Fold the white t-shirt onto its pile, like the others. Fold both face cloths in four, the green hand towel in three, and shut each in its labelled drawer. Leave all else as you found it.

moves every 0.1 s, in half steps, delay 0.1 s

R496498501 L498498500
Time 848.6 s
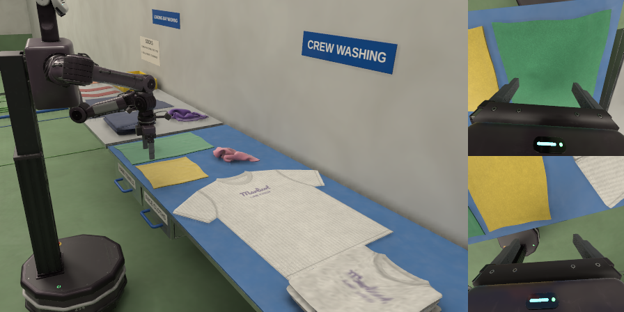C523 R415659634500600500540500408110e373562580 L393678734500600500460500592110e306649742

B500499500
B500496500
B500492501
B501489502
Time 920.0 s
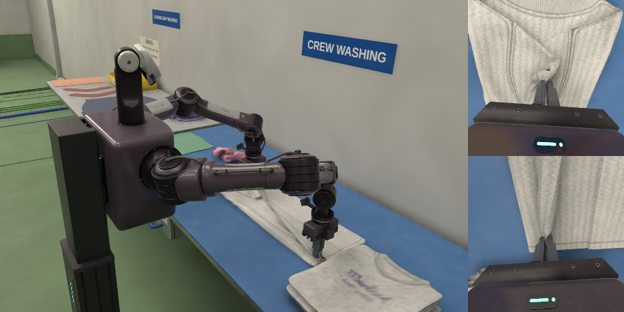C523 R572696517499600499583501555003e539595458 L524694634500600500583500556003e455597617

R498498500
hold
hold
hold
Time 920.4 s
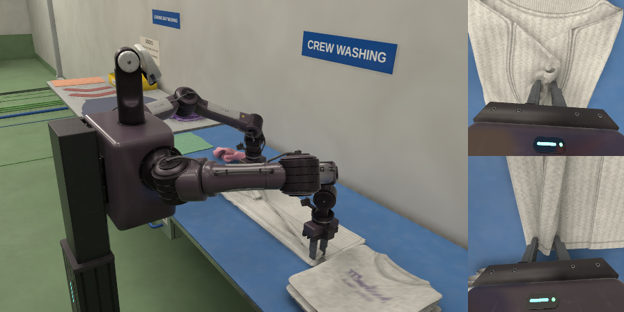C523 R572696516499600499583501555032e539595458 L524694634500600500583500556027e455597617

hold
hold
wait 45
R500498502 L500498502
R507498507 L508498509
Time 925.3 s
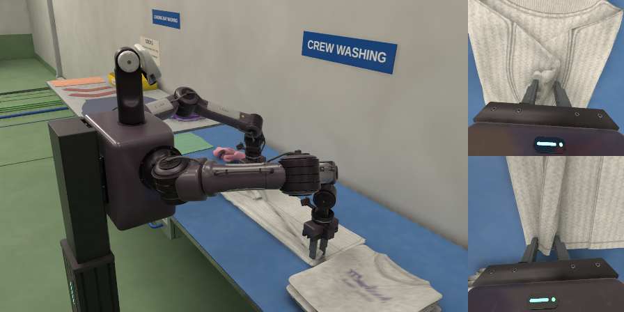C523 R573696517499600499583501555032e539595458 L524694634500600500583500556032e455597617

R515496514 L517498513
R522492519 L526496520500500502500
R526488520502500498500 L530492523500500500500
R525484518 L535488524502500498500
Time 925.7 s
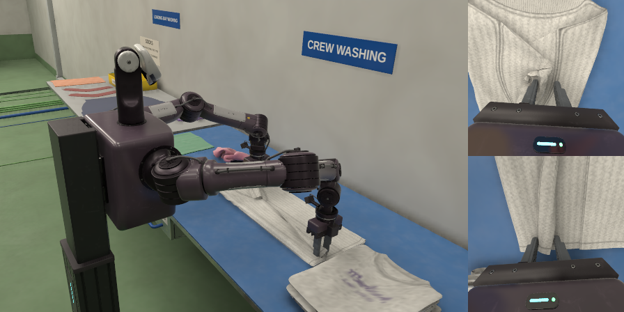C523 R578695521499600500583501555032e540595463 L530693638499600500583501556032e463602608

R523480516 L534480522503502493500
R517474513 L530472511505502491500
R510470508500504500500 L517470507505502493500
R501468506500508500500 L504470499504506497500
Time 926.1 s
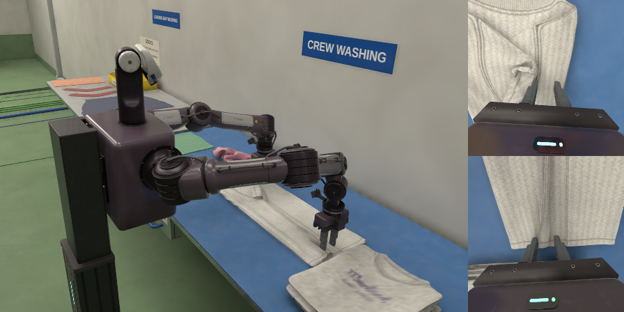C523 R582690523500600500583500555032e540594466 L538689642503600502584496555032e468607601

R493468505500510500500 L497470494502510500500
R489466506500512498500e497484509 L496470491500512500500
R487464506500512498500 L496468491500512500500
R483462509500512500500 L494466491500512500500
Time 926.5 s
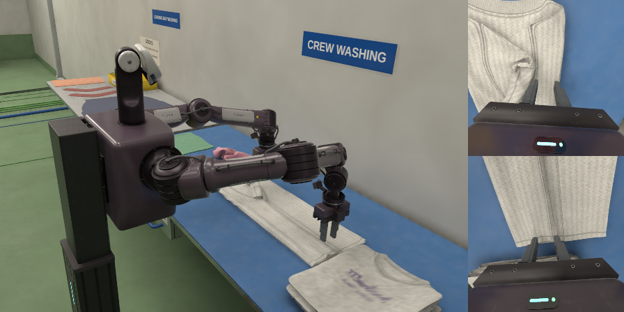C523 R581682525500600500588500547032e539590466 L540682641504600503588495547032e468602600

R477462510500512500500 L494464489500512500500e502490489
R472460511500512500500 L496460487500512500500e506492487
R468456512500512500500e495478505 L497458484502512500500
R463454509500512500500e491466506 L495458483502512500500
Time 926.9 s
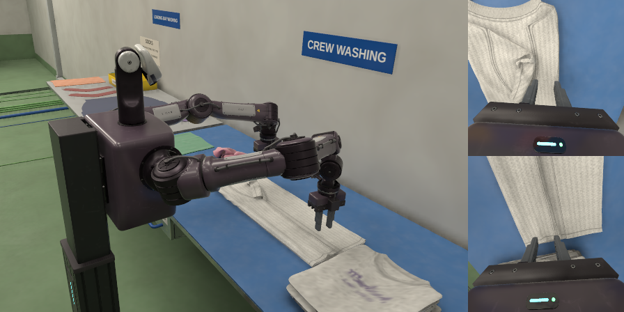C523 R576674527500600500592500538032e538586465 L540673638504600503592495538032e468597599

R461458507498510500500e489466504 L491462483500510500500
R464466504498508500500e491474506 L490470488500508500500
R474478503500506500500e493478505 L492480491500506500500
L493492493
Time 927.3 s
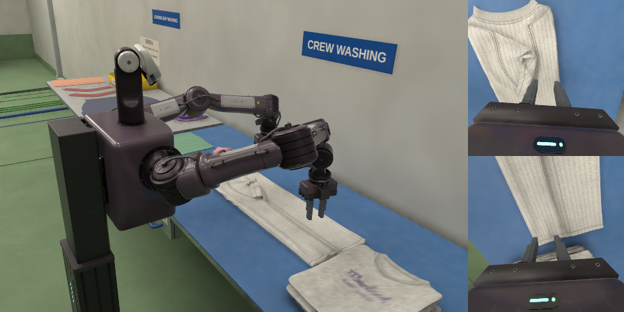C523 R569666528501600500595500532032e536579463 L540666636504600503595495532032e467591599

hold
R498498500 L494500499
hold
hold
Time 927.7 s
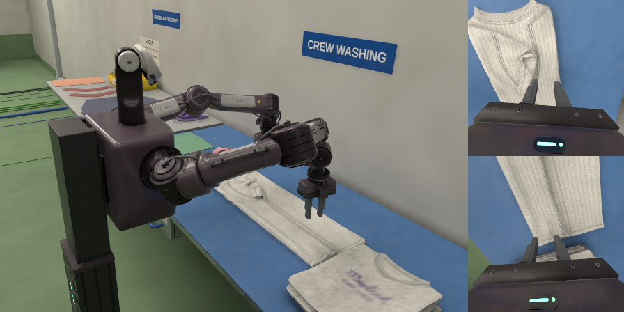C523 R569666528500600500595500532032e536579463 L540666635504600503595495532032e467591599

hold
hold
L489500498
L487500498
hold
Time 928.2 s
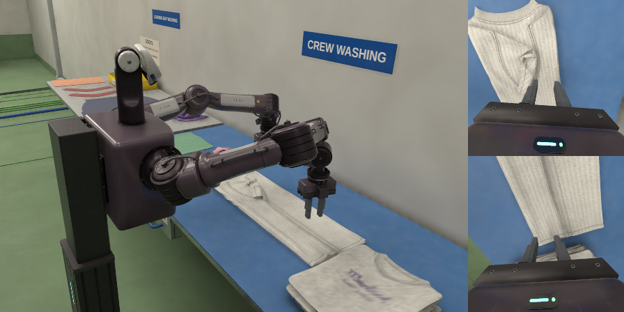C523 R569666528500600500595500532032e536579463 L540666635504600503595495532032e467590600

L491498497
hold
hold
B500499498
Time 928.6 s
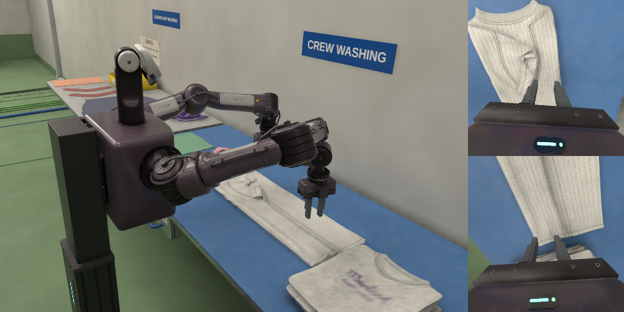C523 R569666528500600500595500532032e536579463 L540666635504600503595495532032e466590600

B503491491
B507480479
R503502493500500502500 B510468467
B512457456
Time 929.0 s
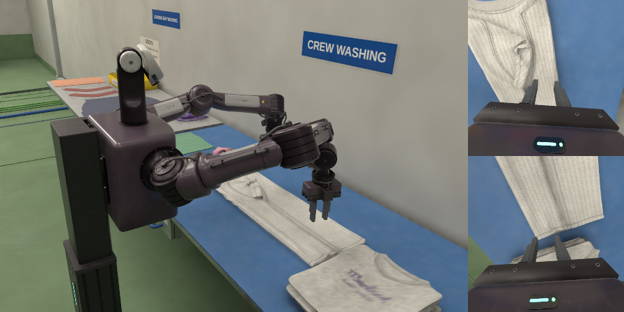C523 R573665519501600499596499528032e538579457 L549666628505600502596495528032e473590596

B515449449
B516446445
B515446444
B514449447
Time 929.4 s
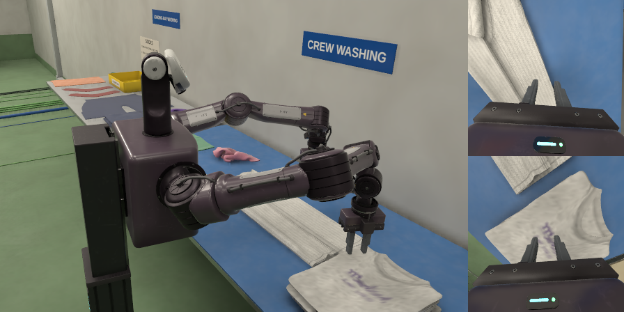C523 R594667471499600500600501510032e547579416 L590666582504600502599496509032e510590565

B513454452
B511462461
B508473472
B505485484
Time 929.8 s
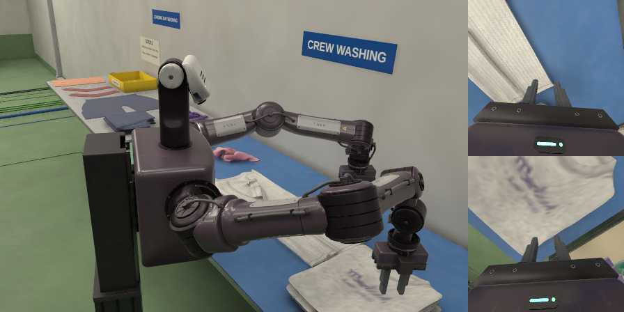C523 R602666440500600500600500498032e548579393 L610666550504600502600496498032e527590545

hold
hold
hold
L491500495
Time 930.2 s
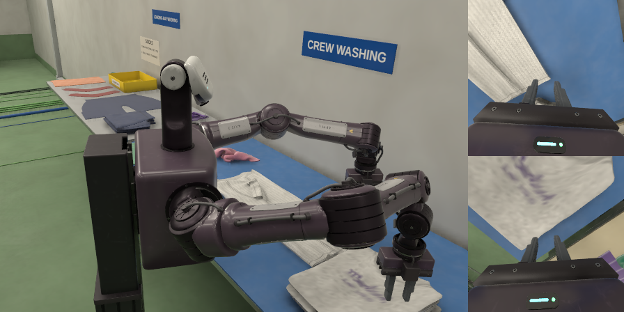C523 R602666437500600500600500497032e548579388 L612666548505600501600495496032e531590540

L494500491
hold
R498498500
L492500503
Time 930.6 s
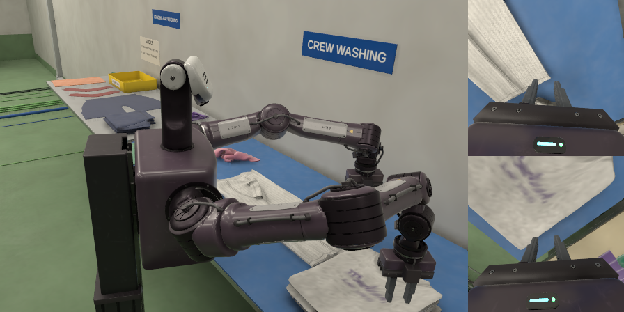C523 R602666436500600500600500496032e548579387 L612666546505600502600495496032e531590540

hold
hold
R489502518500506500518 L491502497500506500518
R481508540500514500500 L491508497500514500500
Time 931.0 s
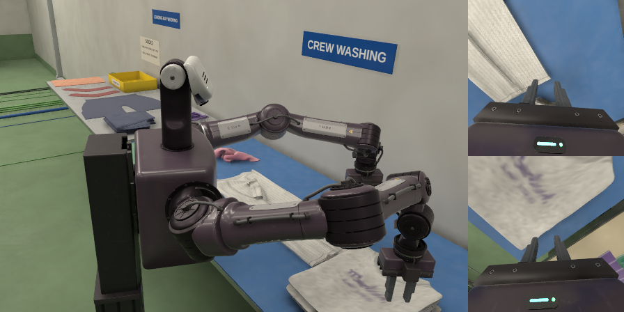C523 R601666438500600500600500494032e549579388 L612666546505600501600496494032e531590540

R472512560500520500500 L492512499500520500500
R467514575500526500500 L490514500500524500500
R463516580500528500500e521508551 L489516498500526502500
R461516580500526500500e516496558 L489516496500528502500
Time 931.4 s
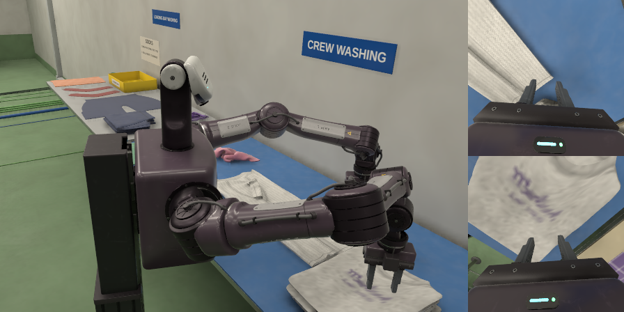C523 R596669451499600500598501479050e551581393 L612669546504600501598496479046e531589541

R463514578500526500500e515496560 L489518494500528500500
R463514580500528500500e516508558 L491516495500526500500e506518497
R463516580500528500500e516516558 L491516495500526502500e508524488
R465516577500526500500e513518561 L491516495500528502500e506520491
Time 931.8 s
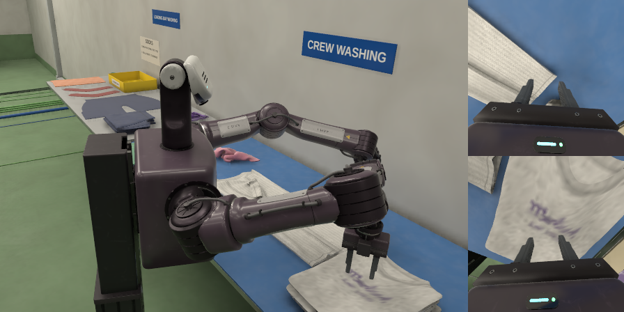C523 R587674471499600499590500456050e556581408 L611674545503600500590497456050e531591542

R465516577502526498500e511520563 L489516496500528502500e505520493
R463516580502528498500e508518566 L489516496500526500500e505518493
R463514578500528500500e501506573 L491516495500526500500e505518493
R465514577500526500500e495506576 L489516496500526502500e506520489
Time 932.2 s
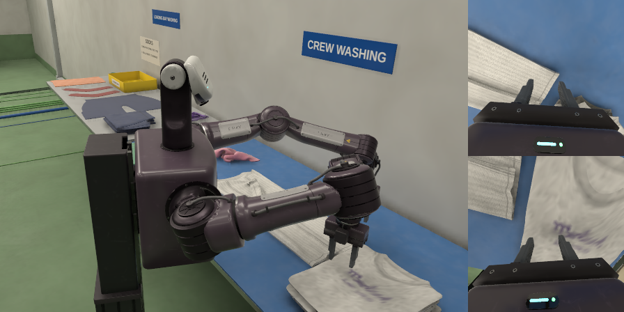C523 R581677487500600500580500440050e557584418 L610677544502600500580498440050e531592542

R465516577500526500500e494518572 L489516496500526502500e506520489
R463516578502528500500e494526572 L491516494500526500500e503518491
R465516577502528500500e491526573 L493516493500526500500e503518491
R466514573500526500500 L491514494500526502500e506516489
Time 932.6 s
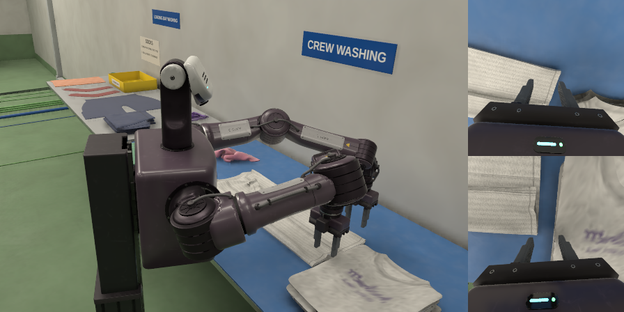C523 R573681504500600500566500425050e556587434 L609681543501600500566499425050e532595542

R472512558500520500500 L491512495500520502500e506514491
R480508538502512500500 L491508495500514500500e503514491
R489502516502506500500 Le503514491
R496498503 L495500497500502500500
